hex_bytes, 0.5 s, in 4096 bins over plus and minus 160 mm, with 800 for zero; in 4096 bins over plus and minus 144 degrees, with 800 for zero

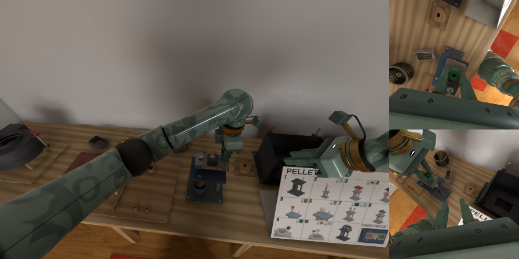R 283 350 261, -40 76 51, 79 0 62, 27. L 108 421 328, 0 100 0, 4 0 -100, 27. Base. Camera 699, 0 67 74, 100 0 0

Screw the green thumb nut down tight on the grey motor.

800800800800800800C077FE7FF8048008008079EC800800800
